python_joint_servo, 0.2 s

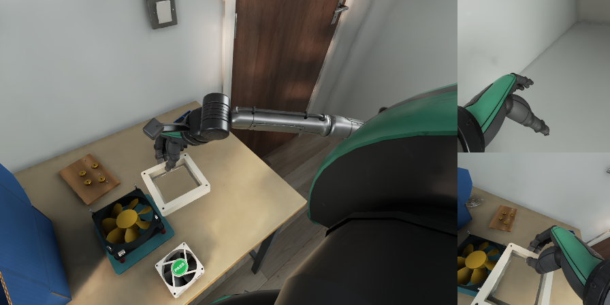R joints 28 63 -41 128 39 -60 67, 440 -158 141, 2 33 -94, 100 -6 0, 8, tips 15 33 124, 24 57 125, 5 57 125, -10 42 56, -22 42 51. L joints 71 16 20 128 -6 -87 68, 406 436 742, 99 -7 14, -3 -96 -27, 96, tips 15 12 123, 21 -106 124, 4 -106 125, -13 -107 122, -28 -104 102. Torso joints 314. Base. Head -39 46. Camera 88 -51 568, 50 -44 -75, -63 -78 4
right.servo_j([0.481, 1.096, -0.718, 2.238, 0.675, -1.056, 1.177])
right.gripper.move(0.008)
right.move_thumb(0.015, 0.033, 0.124)
right.move_index(0.024, 0.057, 0.125)
right.move_middle(0.005, 0.057, 0.125)
right.move_ring(-0.010, 0.042, 0.056)
right.move_little(-0.022, 0.042, 0.051)
left.servo_j([1.233, 0.286, 0.345, 2.228, -0.110, -1.524, 1.187])
left.gripper.move(0.096)
left.move_thumb(0.015, 0.012, 0.123)
left.move_index(0.021, -0.106, 0.124)
left.move_middle(0.004, -0.106, 0.125)
left.move_ring(-0.013, -0.107, 0.122)
left.move_little(-0.028, -0.104, 0.102)
torso.move(0.314)
base.move(0.000, 0.000, 0.000)
head.move(-0.678, 0.799)

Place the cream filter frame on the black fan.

right.servo_j([0.566, 0.895, -0.790, 2.198, 0.590, -1.188, 1.167])
right.gripper.move(0.000)
right.move_thumb(0.018, 0.057, 0.114)
right.move_index(0.021, 0.045, 0.120)
right.move_middle(0.005, 0.045, 0.119)
left.servo_j([1.233, 0.286, 0.346, 2.228, -0.109, -1.524, 1.186])
